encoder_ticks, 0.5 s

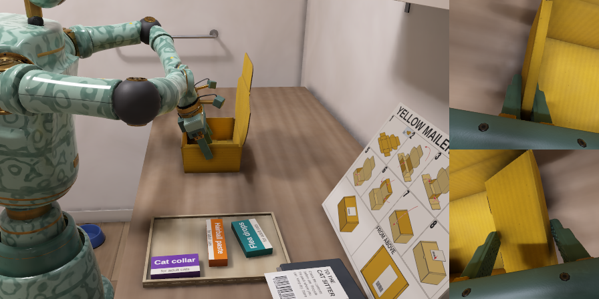R joints 102 28 -98 107 92 -86 113, 539 -59 66, 36 13 -92, -5 -99 -15, 68. L joints 110 36 -115 112 80 -75 105, 553 149 34, 46 -2 -89, -5 -100 -1, 9. Torso joints 242. Base. Camera 472 -1164 542, 9 91 -40, 100 -10 1
3212,2362,934,3268,3098,1073,3339,68,3297,2457,741,3325,2956,1193,3247,9,242,0,0,2048

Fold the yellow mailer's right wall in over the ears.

3210,2314,868,3268,3034,1006,3422,45,3292,2451,740,3313,2963,1200,3231,4,241,0,0,2048
